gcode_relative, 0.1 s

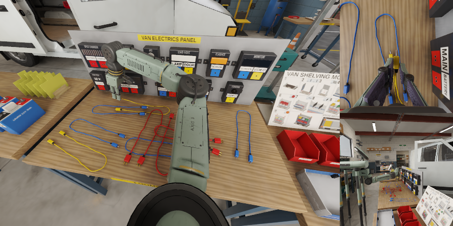R 737 378 103, 3 26 -97, 100 -9 1, 13. Base. Head 8 46. Camera 235 12 530, 69 10 -72, 15 -99 0

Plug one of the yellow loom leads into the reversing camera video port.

G91 G1 X-6.1 Y-24.5 Z1.1 A-0.1 B0.2 C-3.2 S0.0
